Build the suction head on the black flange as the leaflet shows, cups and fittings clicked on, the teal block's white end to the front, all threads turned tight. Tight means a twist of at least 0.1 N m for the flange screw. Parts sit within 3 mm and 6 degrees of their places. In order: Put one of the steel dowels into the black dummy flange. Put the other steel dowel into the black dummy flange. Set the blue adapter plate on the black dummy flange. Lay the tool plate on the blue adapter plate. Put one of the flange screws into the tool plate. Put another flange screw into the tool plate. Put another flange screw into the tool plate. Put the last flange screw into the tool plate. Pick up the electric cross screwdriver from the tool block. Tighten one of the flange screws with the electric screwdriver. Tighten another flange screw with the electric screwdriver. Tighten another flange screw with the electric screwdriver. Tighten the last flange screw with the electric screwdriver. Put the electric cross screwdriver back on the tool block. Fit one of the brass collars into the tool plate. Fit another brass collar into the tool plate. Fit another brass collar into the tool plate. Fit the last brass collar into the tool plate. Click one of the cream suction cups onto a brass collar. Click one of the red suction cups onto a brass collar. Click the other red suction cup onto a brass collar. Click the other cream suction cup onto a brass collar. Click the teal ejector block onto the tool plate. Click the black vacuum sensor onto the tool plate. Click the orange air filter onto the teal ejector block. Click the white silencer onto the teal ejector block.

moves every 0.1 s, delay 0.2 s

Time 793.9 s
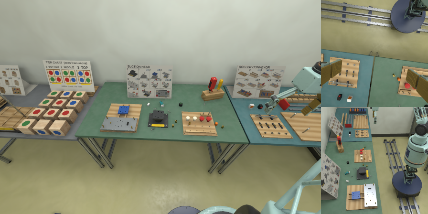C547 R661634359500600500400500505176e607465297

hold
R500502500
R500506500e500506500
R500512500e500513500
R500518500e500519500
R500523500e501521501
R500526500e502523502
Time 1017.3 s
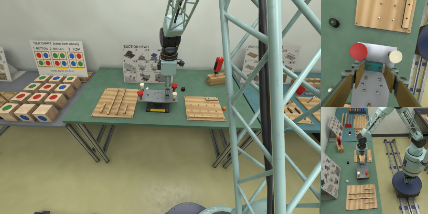C547 R511645413500600500495500400057e530477332

R500498500
R500492500
R500483500
R500473500
R504466505500500500497
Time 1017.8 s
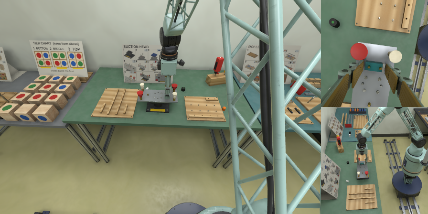C547 R511643413500600500495500400067e531476330

R513463516500502500500
R524469529499505500492
R534481540499508500500
R539492548499509500495
R542499551500509500500
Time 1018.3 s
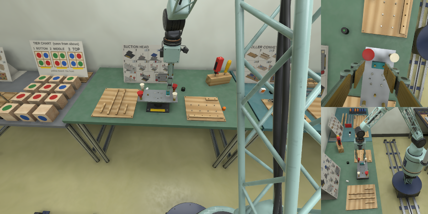C547 R518626422500600501491501400059e537474328

R542503551501508500495
R542506550501508499500
R538516546501508499500
R531534537502507499500
R522549526503505499500
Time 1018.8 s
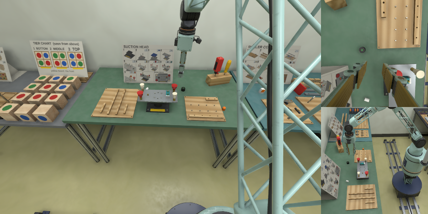C547 R539626448499600498475498403048e547488347

R511558514
R505556505502501499497
R502548501
R501536500
R500523499
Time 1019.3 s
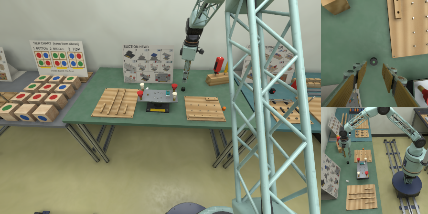C547 R547654457499600498469498405045e550503361

R500513499
R500506500
hold
hold
R500504500
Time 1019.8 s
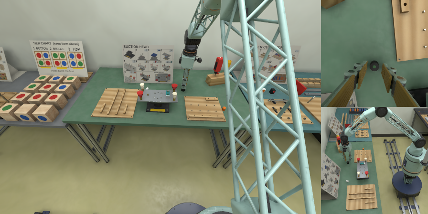C547 R547661457499600500469499405045e550505363

R500509500501500499500
R500515500
R500517500
R500516500
R500510500
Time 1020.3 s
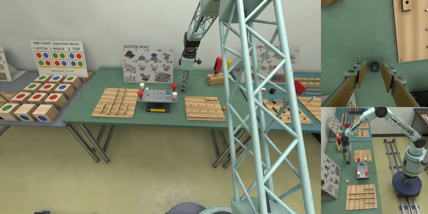C547 R547665457500600500469500405045e550508365

R500504500
hold
hold
R500500500500500500475
hold
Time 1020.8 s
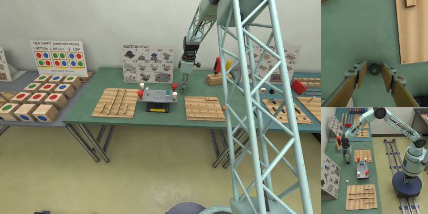C547 R547669457500600500469501405045e549509366

hold
hold
hold
hold
hold
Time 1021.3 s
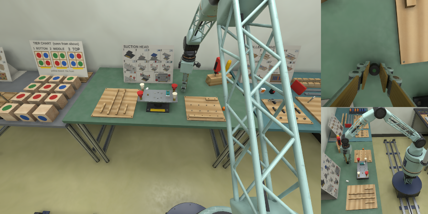C547 R547669457500600500469500405030e549509366

hold
R500494500
R500487500
R500477500
R500468500
R500454500
R499444499
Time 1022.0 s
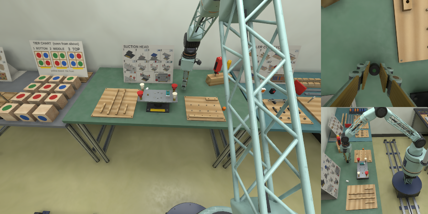C547 R547660457500600501469501405030e550504362

R492438495499499500500
R482442489499498500500
R465457479498496500500
R451473470498494500500
R443487464498493500500
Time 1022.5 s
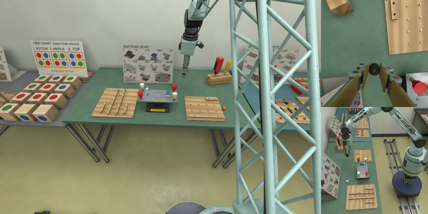C547 R539631452500600502472502404030e546489348

R441493463498493500500
R441499463498493501500
R441501463498493501500
R441502463499493501500
R441504463498494501500
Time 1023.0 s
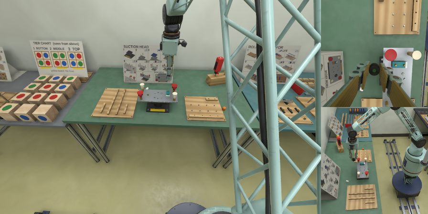C547 R506627431501600502486502401030e530479335

R443508464498494502500
R447512466498494502500
R463523477499496502500
R480531487
R493529496498499502500
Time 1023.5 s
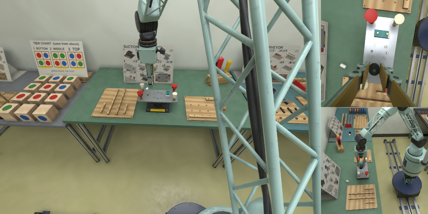C547 R482633416502600501495501400030e516477328

R498519498
R501509500
hold
hold
hold
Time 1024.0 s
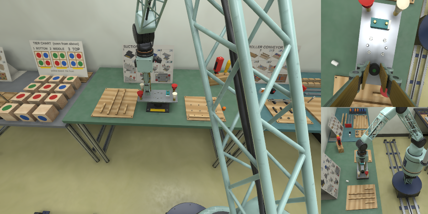C547 R480642415500600499496499400030e514481332

R499500500
R499502500501500500500
R499503501
R499504501
R500505500
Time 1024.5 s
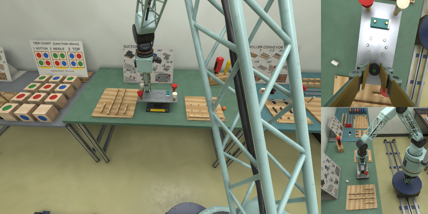C547 R480643415500600500496500400030e514481331

R500505500
R500505500
R500504500
R500504500
R500503499
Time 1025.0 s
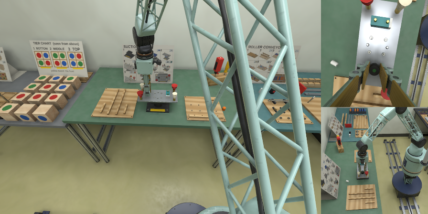C547 R480645415500600500496500400030e513482333

hold
hold
R500504500
R500506500
R500509500
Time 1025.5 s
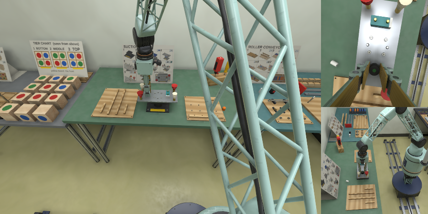C547 R480645415500600501496501400030e513482333

R500511500
R500500501
R500500500
hold
hold
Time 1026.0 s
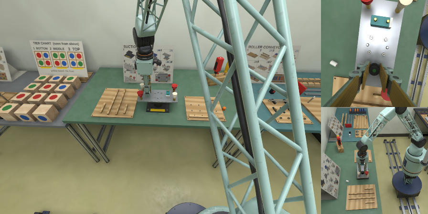C547 R480645415500600501496501400030e513482333

hold
hold
R500498500
R500497500
hold
hold
hold
R500500500
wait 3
R500500500500500500512
hold
hold
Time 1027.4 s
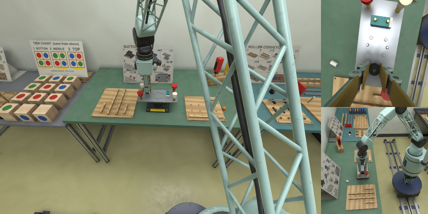C547 R480645415500600500495500400031e513482333

hold
R500497500
R500491499
R502482499
R505472500
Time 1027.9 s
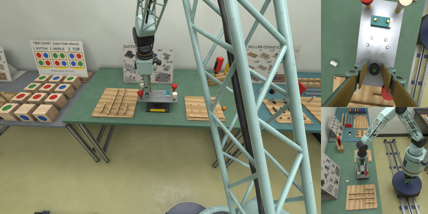C547 R480643414500600500495500400042e514481332

R516469499500500499500
R537475497500500498500
R556484496501500497500
R566491495500501497500
R567493494500501497500
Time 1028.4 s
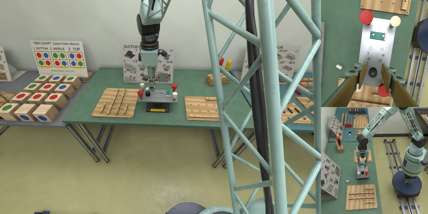C547 R494631413502600502496502400042e523473324

R568495494500500496500
R569496493500500495497
R569497495500501495500
R568498495499501495500
R568500494499500494500
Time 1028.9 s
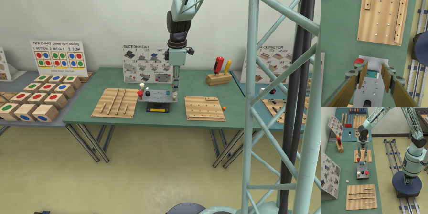C547 R530628410505600503495503400039e540467319

R568501494
R568501494499500495500
R569502494499500495500
R568504494499500495500
R569505494499500495497
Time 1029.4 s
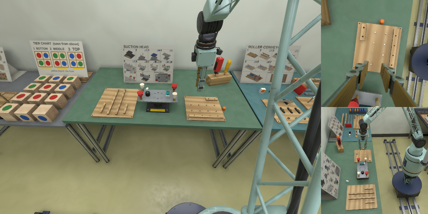C547 R566628407510599502495502400039e556466317

R568506495499500495500
R567508495499500495500
R564515495499500495500
R555528496
R536545497499500496500
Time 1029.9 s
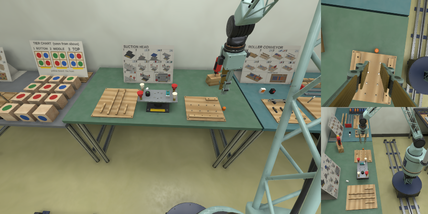C547 R605634404514599500496501400036e572468320

R517554498
R505552500
R501540500
R499527500
R499515500
